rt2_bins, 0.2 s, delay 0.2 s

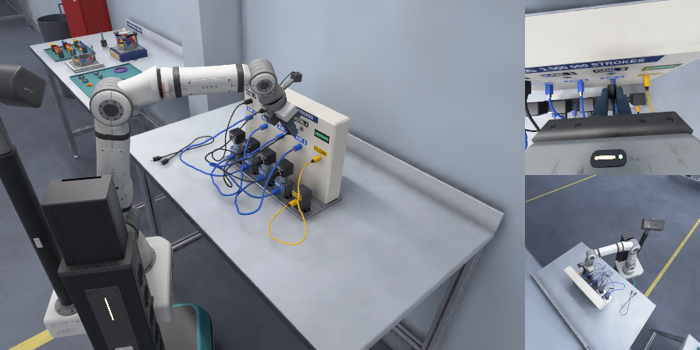R 130 -534 239, 24 -44 -87, -88 -48 0, 15. Base. Camera -869 -287 811, 80 -13 -58, -16 -99 0

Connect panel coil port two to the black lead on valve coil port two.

0 132 121 128 128 128 128 255 128 128 128
